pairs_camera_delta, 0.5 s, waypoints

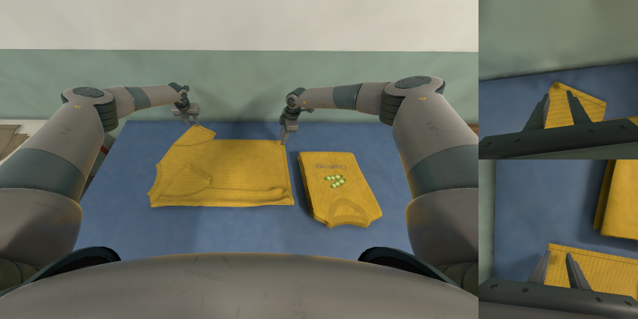R 238 -109 875, 0 55 83, 0 83 -55, 39. L -272 -212 944, 0 30 95, 100 -1 0, 43. Base. Head 0 56. Camera 715, 0 -55 -83

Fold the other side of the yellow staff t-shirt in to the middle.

R: position x=+3 y=+17 z=+28 rotation rx=-0.1 ry=+0.4 rz=-0.3 | L: position x=+4 y=+7 z=+28 | head pan=+0.1 tilt=+0.0
